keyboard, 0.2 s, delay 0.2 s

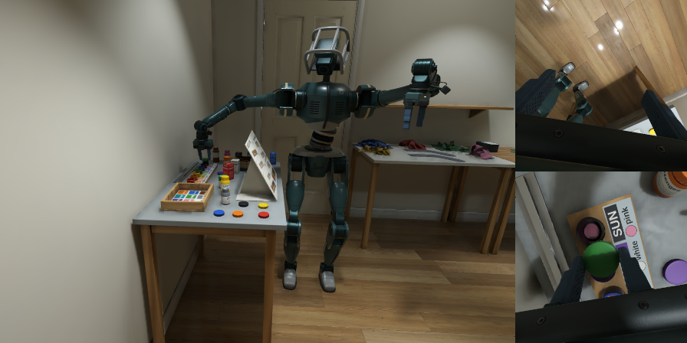R -314 441 1695, 4 96 26, 99 0 -14, 43. L 605 138 1104, 1 100 0, -76 0 -65, 110. Base. Camera 1299, 1 29 96, 100 -2 0

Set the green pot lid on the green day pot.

R> a3 r2 s43 q2 x4
